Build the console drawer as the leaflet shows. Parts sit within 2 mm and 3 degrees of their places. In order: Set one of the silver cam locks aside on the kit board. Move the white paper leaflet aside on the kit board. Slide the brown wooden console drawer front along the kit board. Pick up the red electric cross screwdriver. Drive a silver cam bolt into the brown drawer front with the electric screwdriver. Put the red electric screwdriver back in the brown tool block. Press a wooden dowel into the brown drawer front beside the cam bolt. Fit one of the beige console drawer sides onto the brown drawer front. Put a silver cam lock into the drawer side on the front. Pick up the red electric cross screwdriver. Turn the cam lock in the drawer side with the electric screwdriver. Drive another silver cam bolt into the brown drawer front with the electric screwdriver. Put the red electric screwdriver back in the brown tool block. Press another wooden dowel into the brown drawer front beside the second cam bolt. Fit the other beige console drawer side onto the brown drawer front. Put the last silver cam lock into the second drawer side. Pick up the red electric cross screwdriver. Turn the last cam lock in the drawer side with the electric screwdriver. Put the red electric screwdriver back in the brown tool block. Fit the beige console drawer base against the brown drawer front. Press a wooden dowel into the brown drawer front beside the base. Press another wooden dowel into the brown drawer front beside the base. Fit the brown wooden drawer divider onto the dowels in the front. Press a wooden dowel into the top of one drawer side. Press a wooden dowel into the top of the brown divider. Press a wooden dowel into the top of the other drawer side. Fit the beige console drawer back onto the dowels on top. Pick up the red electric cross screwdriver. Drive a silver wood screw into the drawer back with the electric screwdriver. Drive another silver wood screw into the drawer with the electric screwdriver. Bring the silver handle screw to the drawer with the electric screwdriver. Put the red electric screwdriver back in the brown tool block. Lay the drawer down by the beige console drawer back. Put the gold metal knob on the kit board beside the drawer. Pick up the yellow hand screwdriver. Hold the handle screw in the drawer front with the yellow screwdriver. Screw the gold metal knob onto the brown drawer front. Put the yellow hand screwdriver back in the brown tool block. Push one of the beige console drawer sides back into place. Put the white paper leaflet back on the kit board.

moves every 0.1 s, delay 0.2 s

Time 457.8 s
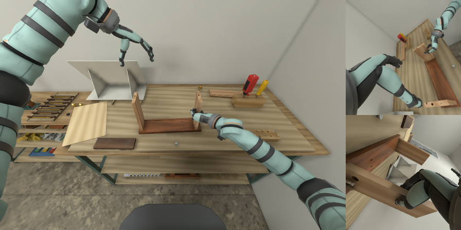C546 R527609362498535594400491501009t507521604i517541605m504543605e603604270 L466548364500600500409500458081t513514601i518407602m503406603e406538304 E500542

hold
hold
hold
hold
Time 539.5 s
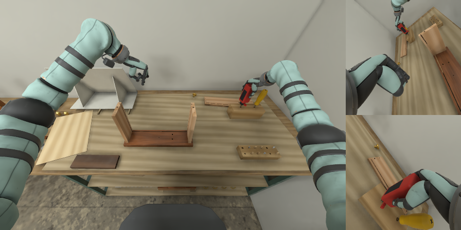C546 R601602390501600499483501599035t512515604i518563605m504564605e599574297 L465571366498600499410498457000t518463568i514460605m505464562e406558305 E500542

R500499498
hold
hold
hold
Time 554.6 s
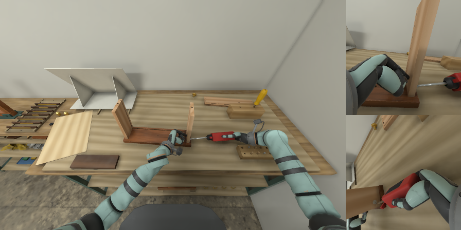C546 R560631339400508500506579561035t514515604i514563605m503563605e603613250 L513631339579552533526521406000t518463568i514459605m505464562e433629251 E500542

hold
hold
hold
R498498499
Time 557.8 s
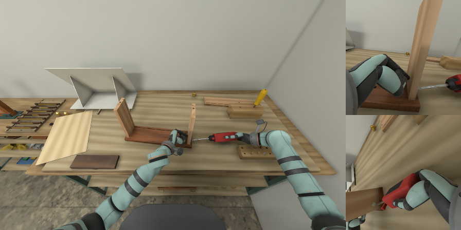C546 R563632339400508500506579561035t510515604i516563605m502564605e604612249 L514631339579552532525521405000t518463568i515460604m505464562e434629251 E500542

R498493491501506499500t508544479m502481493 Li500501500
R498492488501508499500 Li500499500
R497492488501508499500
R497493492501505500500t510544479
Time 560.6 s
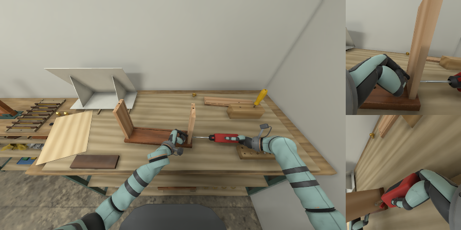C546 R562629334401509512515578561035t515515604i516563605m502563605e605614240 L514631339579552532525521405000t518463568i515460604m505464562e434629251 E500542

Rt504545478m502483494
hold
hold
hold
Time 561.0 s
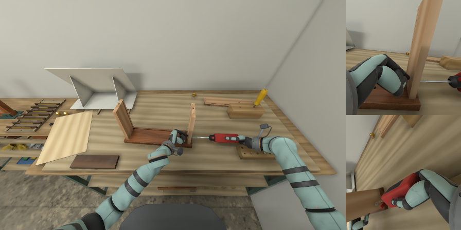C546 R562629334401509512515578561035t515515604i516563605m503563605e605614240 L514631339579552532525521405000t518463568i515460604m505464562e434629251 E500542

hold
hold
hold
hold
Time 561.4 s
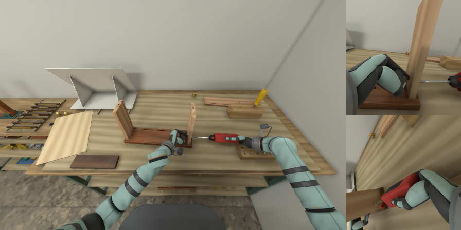C546 R562629334401509512515578561035t515515604i516563605m504563605e605614240 L514631339579552532525521405000t518463568i515460604m505464562e434629251 E500542

Rt503545478
hold
hold
hold
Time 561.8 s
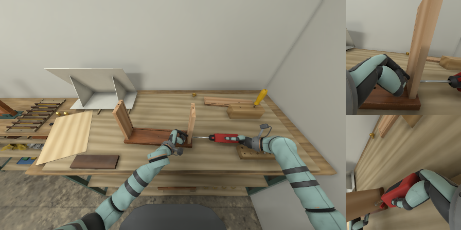C546 R562629334401509512515578561035t514515604i516563605m504563605e605614240 L514631339579552532525521405000t518463568i515460604m505464562e434629251 E500542

hold
hold
hold
hold
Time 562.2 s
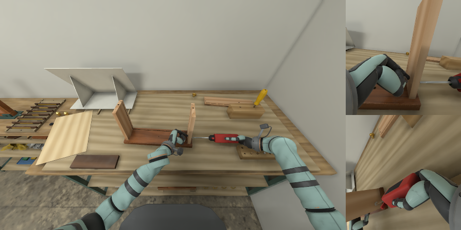C546 R562629334401509512515578561035t513515604i516563605m504563605e605614240 L514631339579552532525521405000t518463568i515460604m505464562e434629251 E500542

hold
hold
hold
hold
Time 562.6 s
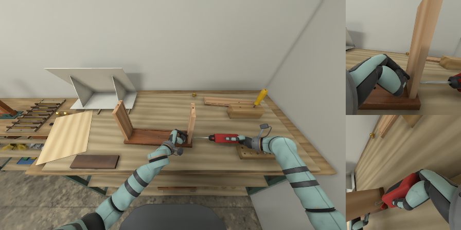C546 R562629334401509512515578561035t513515604i516563605m504563605e605614240 L514631339579552532525521405000t518463568i515460604m505464562e434629251 E500542

hold
hold
hold
hold
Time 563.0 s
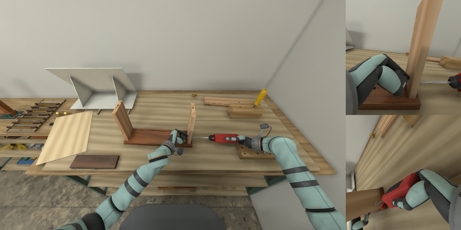C546 R562629334401509512515578561035t513515604i516563605m504563605e605614240 L514631339579552532525521405000t518463568i515460604m505464562e434629251 E500542

hold
hold
hold
hold
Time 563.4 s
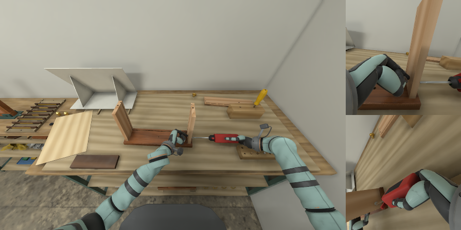C546 R562629334401509512515578561035t513515604i516563605m504563605e605614240 L514631339579552532525521405000t518463568i515460604m505464562e434629251 E500542

hold
hold
hold
hold
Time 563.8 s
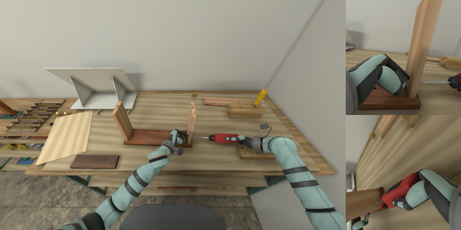C546 R562629334401509512515578561035t513515604i516563605m504563605e605614240 L514631339579552532525521405000t518463568i515460604m505464562e434629251 E500542

hold
hold
hold
hold
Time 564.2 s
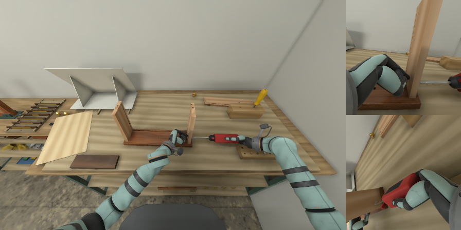C546 R562629334401509512515578561035t513515604i516563605m504563605e605614240 L514631339579552532525521405000t518463568i515460604m505464562e434629251 E500542

hold
hold
hold
hold
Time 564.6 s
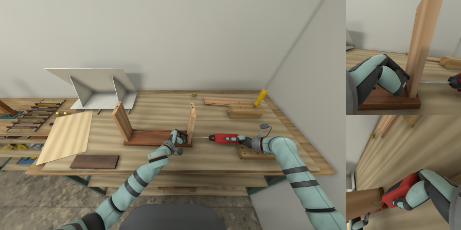C546 R562629334401509512515578561035t513515604i516563605m504563605e605614240 L514631339579552532525521405000t518463568i515460604m505464562e434629251 E500542

hold
hold
hold
hold
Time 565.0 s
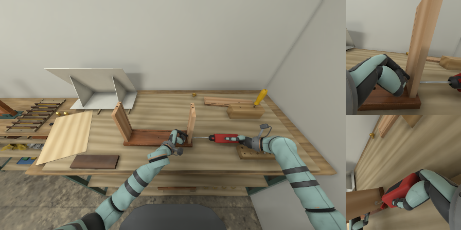C546 R562629334401509512515578561035t513515604i516563605m504563605e605614240 L514631339579552532525521405000t518463568i515460604m505464562e434629251 E500542

hold
hold
hold
hold
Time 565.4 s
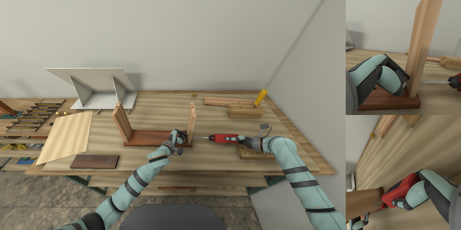C546 R562629334401509512515578561035t513515604i516563605m504563605e605614240 L514631339579552532525521405000t518463568i515460604m505464562e434629251 E500542

hold
hold
hold
hold
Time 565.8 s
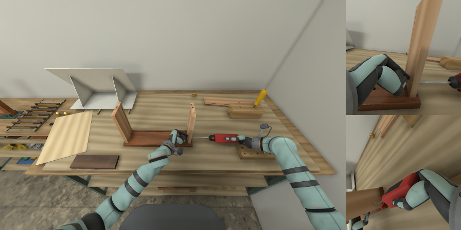C546 R562629334401509512515578561035t513515604i516563605m504563605e605614240 L514631339579552532525521405000t518463568i515460604m505464562e434629251 E500542

hold
hold
hold
hold
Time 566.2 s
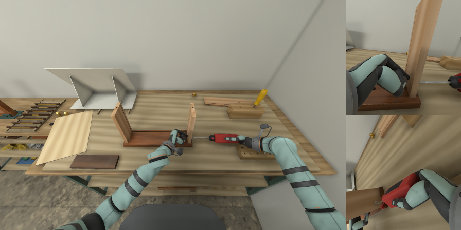C546 R562629334401509512515578561035t513515604i516563605m504563605e605614240 L514631339579552532525521405000t518463568i515460604m505464562e434629251 E500542

hold
hold
hold
hold
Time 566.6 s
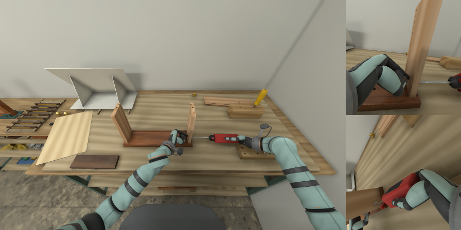C546 R562629334401509512515578561035t513515604i516563605m504563605e605614240 L514631339579552532525521405000t518463568i515460604m505464562e434629251 E500542

hold
hold
hold
hold
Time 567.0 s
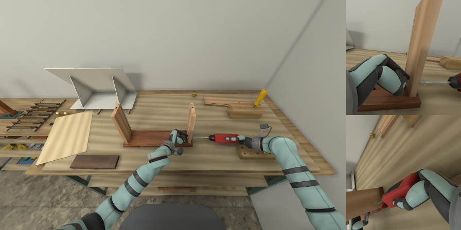C546 R562629334401509512515578561035t513515604i516563605m504563605e605614240 L514631339579552532525521405000t518463568i515460604m505464562e434629251 E500542

hold
hold
hold
hold
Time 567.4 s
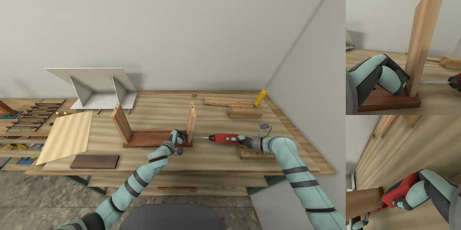C546 R562629334401509512515578561035t513515604i516563605m504563605e605614240 L514631339579552532525521405000t518463568i515460604m505464562e434629251 E500542

hold
hold
hold
hold
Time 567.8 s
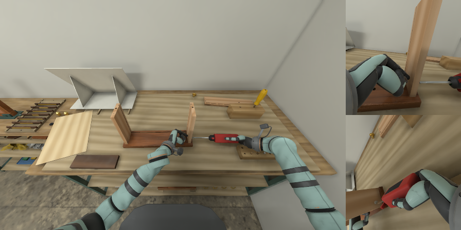C546 R562629334401509512515578561035t513515604i516563605m504563605e605614240 L514631339579552532525521405000t518463568i515460604m505464562e434629251 E500542

hold
hold
hold
hold
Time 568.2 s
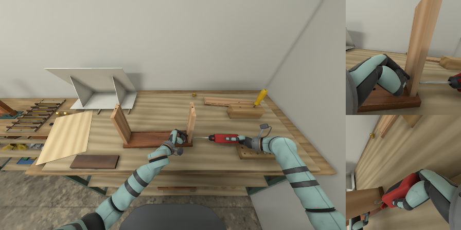C546 R562629334401509512515578561035t513515604i516563605m504563605e605614240 L514631339579552532525521405000t518463568i515460604m505464562e434629251 E500542

hold
hold
hold
hold
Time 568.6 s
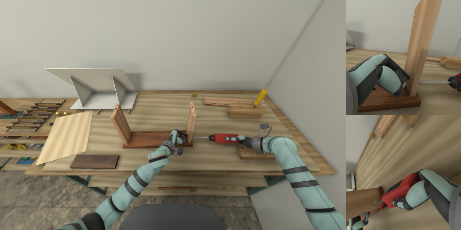C546 R562629334401509512515578561035t513515604i516563605m504563605e605614240 L514631339579552532525521405000t518463568i515460604m505464562e434629251 E500542

hold
hold
hold
hold
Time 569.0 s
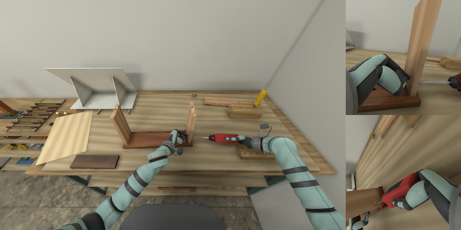C546 R562629334401509512515578561035t513515604i516563605m504563605e605614240 L514631339579552532525521405000t518463568i515460604m505464562e434629251 E500542

hold
hold
hold
hold
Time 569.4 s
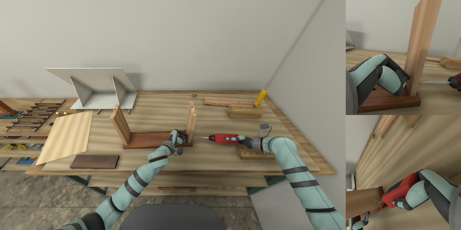C546 R562629334401509512515578561035t513515604i516563605m504563605e605614240 L514631339579552532525521405000t518463568i515460604m505464562e434629251 E500542

hold
hold
hold
hold
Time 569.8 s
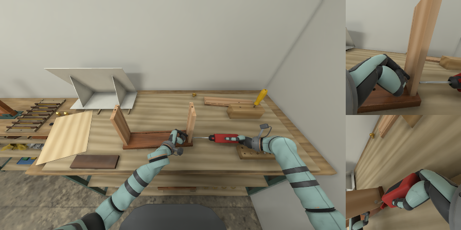C546 R562629334401509512515578561035t513515604i516563605m504563605e605614240 L514631339579552532525521405000t518463568i515460604m505464562e434629251 E500542

hold
hold
hold
hold
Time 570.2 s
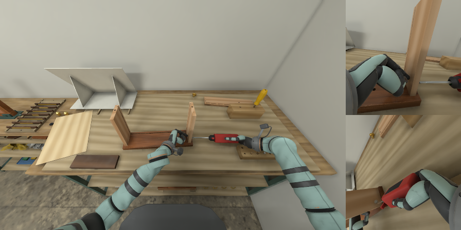C546 R562629334401509512515578561035t513515604i516563605m504563605e605614240 L514631339579552532525521405000t518463568i515460604m505464562e434629251 E500542

R500498503496499500500
R501499506492498501500
R501500507491497501500
R501500507490497500500
R500499507490497500500
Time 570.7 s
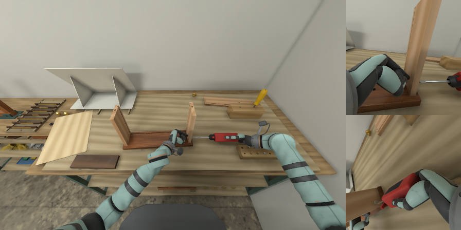C546 R563629337401509509512583554035t513515604i516563605m504563605e607611245 L514631339579552533525521405000t518463568i515460604m505464562e434629251 E500542

R500499507491497500500
R501499507491497500500
R501499507491497501500
R500499507491498501500
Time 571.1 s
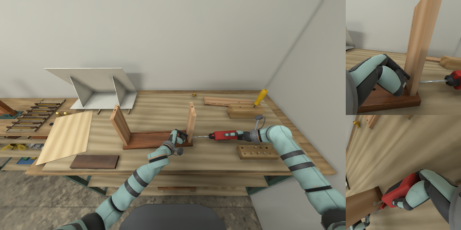C546 R563630340401510503510590543035t513515604i516563605m504563605e609607252 L514631339579552533525521406000t518463568i515460604m505464562e434629251 E500542

R500499506492498500500
R500498503495498500500
hold
hold
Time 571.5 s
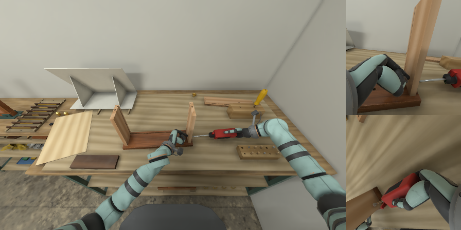C546 R564631343400509498507595531035t513515604i516563605m504563605e610603261 L514631339579552532525521405000t518463568i515460604m505464562e434629251 E500542

R498497498
R497498499
hold
R497498499
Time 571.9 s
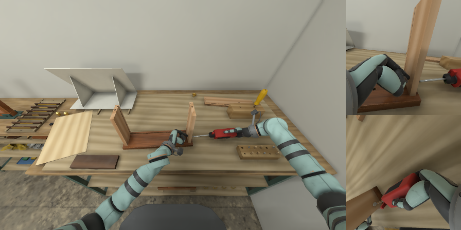C546 R564631343400509498508595531035t513515604i516563605m504563605e610603261 L514631339579552533525521405000t518463568i515460604m505464562e434629251 E500542

hold
R496498498
R496497499
R496497499
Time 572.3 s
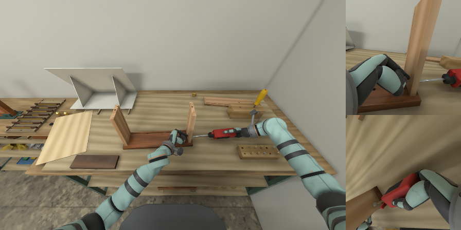C546 R563631343400509498508595531035t513515604i516563605m504563605e609603261 L514631339579552532525521405000t518463568i515460604m505464562e434629251 E500542

R496498499
R496498498
R495498498
R495498499e496504501
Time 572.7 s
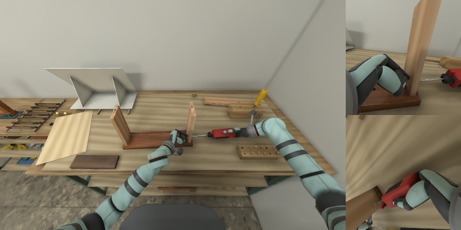C546 R562631343400509498508595531035t513515604i516563605m504563605e609603261 L514631339579552533525521406000t518463568i515460604m505464562e434629251 E500542

R495498499
Li499500500
hold
hold
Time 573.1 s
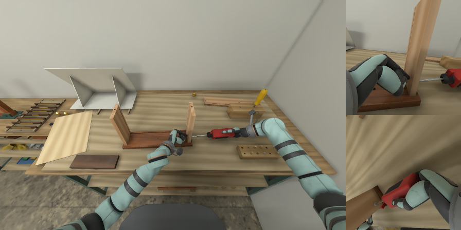C546 R561631343400509498507595531035t513515604i516563605m504563605e608604261 L514630339579552533525521406000t518463568i515460604m505464562e434629251 E500542

hold
hold
hold
R497498499
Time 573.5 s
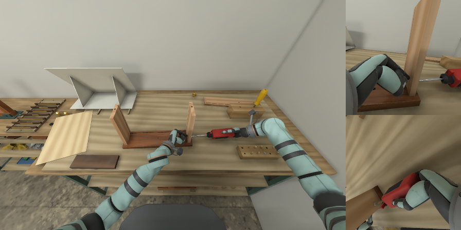C546 R561631343400509498507595531035t513515604i516563605m504563605e608604261 L514630339579552533525521406000t518463568i514460604m505464562e434629251 E500542

R496498499 Li500499500
hold
R496498498
R495498498
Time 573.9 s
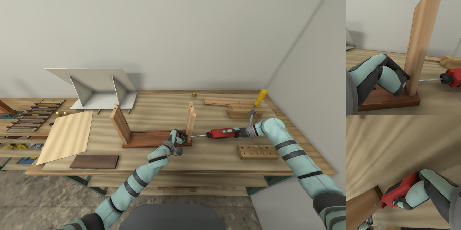C546 R561631343400509498508595531035t513515604i516563605m504563605e608604261 L514630339579552533525521406000t518463568i514460604m505464562e434629251 E500542

Li500501500
hold
Li500502500
Li500500499
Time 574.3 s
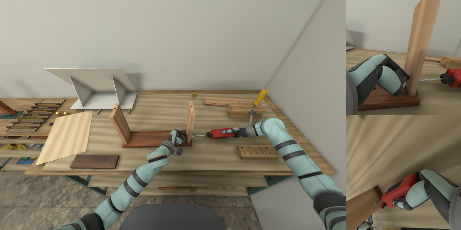C546 R560631342400509498508595531035t513515604i517563605m504563605e608604261 L514630339579552533525521406000t518463568i514460605m505464562e433629251 E500542

hold
R495498499 Li499499500
Li500499500
hold
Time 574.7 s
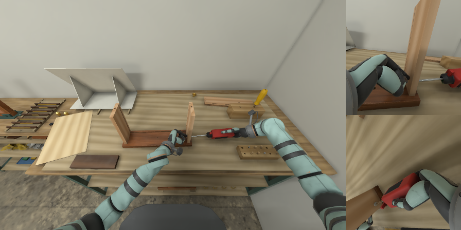C546 R560631342400509498508595531035t512515604i517563605m504563605e608604261 L514631339579552533525521406000t518463568i515461604m505464562e433629251 E500542

hold
hold
R495498498 Li500499500
hold
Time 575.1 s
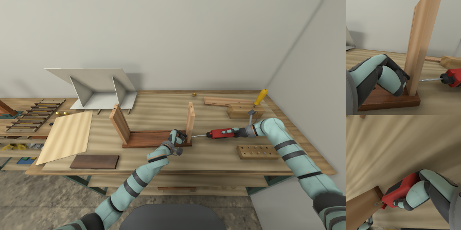C546 R560631343400509498508595531035t511516604i517563605m504564605e608604261 L513631339579552533525521406000t518463568i515461604m505464562e433629251 E500542

hold
hold
hold
hold
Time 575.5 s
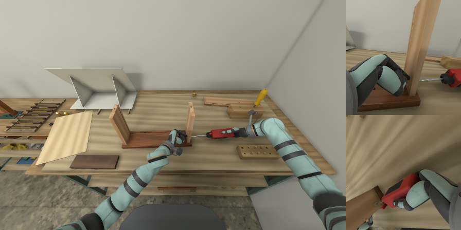C546 R560631342400509498508595531035t511516604i517563605m504564605e608604261 L513631339579552533525521406000t518463568i515462604m505464562e433629251 E500542

R495498498
Rt508544479
hold
hold
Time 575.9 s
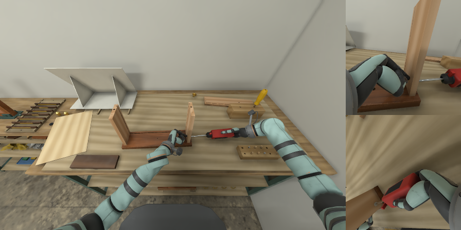C546 R560631342400509498508595531035t511516604i517563605m504564605e608605261 L513631339579552533525521406000t518463568i515462604m505464562e433629251 E500542

hold
Li499498501
hold
R495498499t509544478
